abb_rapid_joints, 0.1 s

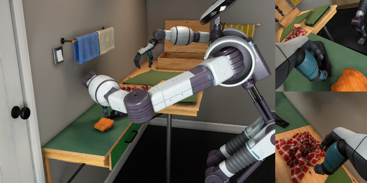R joints 101 84 -65 109 90 -59 0, 675 -465 981, -1 0 -100, 91 42 -1, 60, tips 21 17 153, 30 98 154, 6 98 154. L joints 97 40 -69 86 107 -82 -74, 724 121 826, 0 0 -100, 42 91 0, 44, tips 21 -25 153, 30 -90 155, 6 -91 154. Torso joints 377. Base. Camera 105 1658 1491, 27 -91 -31, -96 -28 -2
T_ROB_R: MoveAbsJ [101.0,83.8,-64.8,109.0,89.8,-58.8,-0.4], vmax, fine, tool0;
T_ROB_R: g_MoveTo 60.4;
T_ROB_R: Set_thumb [21.3,17.2,153.2];
T_ROB_R: Set_index [29.7,97.9,154.2];
T_ROB_R: Set_middle [6.1,98.2,154.1];
T_ROB_L: MoveAbsJ [97.2,39.6,-68.8,86.3,106.7,-82.4,-73.5], vmax, fine, tool0;
T_ROB_L: g_MoveTo 44.4;
T_ROB_L: Set_thumb [21.3,-25.5,153.3];
T_ROB_L: Set_index [30.0,-89.9,154.6];
T_ROB_L: Set_middle [5.9,-90.7,154.3];
Set_torso [376.7];
Set_base [0.0,0.0,0.0];

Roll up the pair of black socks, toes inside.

T_ROB_R: g_MoveTo 60.2;
T_ROB_R: Set_thumb [21.4,17.0,153.0];
T_ROB_R: Set_index [29.4,98.1,154.2];
T_ROB_R: Set_middle [6.1,98.0,154.1];
T_ROB_L: MoveAbsJ [97.4,39.6,-68.6,86.6,106.8,-82.6,-73.0], vmax, fine, tool0;
T_ROB_L: Set_thumb [21.1,-25.1,153.5];
T_ROB_L: Set_index [29.9,-90.0,154.6];
T_ROB_L: Set_middle [6.0,-90.9,154.4];
Set_base [0.0,-0.2,0.0];
